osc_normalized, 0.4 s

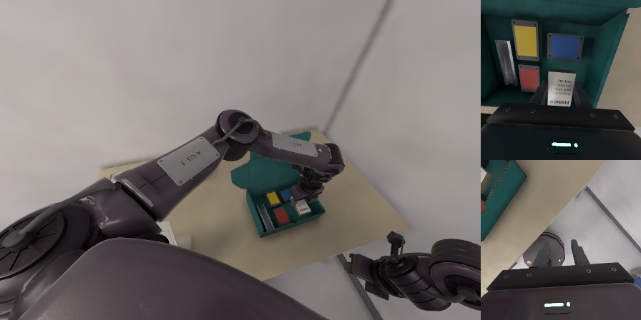R 334 -251 141, 20 0 -98, 0 -100 0, 40. L 515 -58 93, -1 0 -100, 68 -73 -1, 48. Base. Head 26 49. Camera 127 29 717, 59 29 -75, 43 -90 0

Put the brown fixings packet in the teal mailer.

[0.000, 0.005, 0.001, 0.000, 0.000, 0.000, 0.26, -0.002, 0.003, -0.015, 0.000, 0.000, 0.000, 0.31, 0.000, 0.000, 0.000, 0.000, 0.000]
